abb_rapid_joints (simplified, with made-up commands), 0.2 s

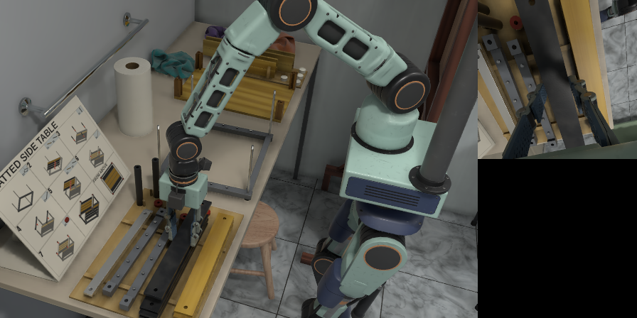R joints -33 49 0 103 1 27 124, 439 265 94, 0 1 -100, -100 4 0, 43. Torso joints 444. Camera 135 1094 1049, 17 -76 -63, -96 -27 7
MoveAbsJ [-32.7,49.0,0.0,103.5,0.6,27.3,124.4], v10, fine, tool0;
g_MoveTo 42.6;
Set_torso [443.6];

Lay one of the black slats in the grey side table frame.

MoveAbsJ [-28.0,46.7,0.3,109.0,0.3,24.2,120.0], v300, fine, tool0;
g_MoveTo 37.0;
